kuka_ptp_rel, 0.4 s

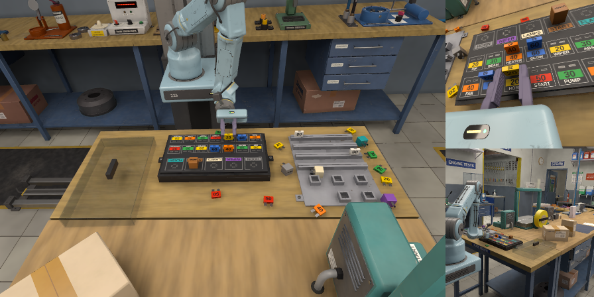R joints -34 53 -1 138 62 -95 -144, 509 170 919, 94 -3 -33, -3 -100 0, 26. Torso joints 586. Base. Camera 1229 185 1485, -75 -3 -66, 1 100 -5

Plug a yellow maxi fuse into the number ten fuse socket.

PTP_REL {A1 -0.13, A2 1.00, A3 -0.18, A4 -0.42, A5 0.13, A6 -0.52, A7 0.68}
GRIP(16.4)
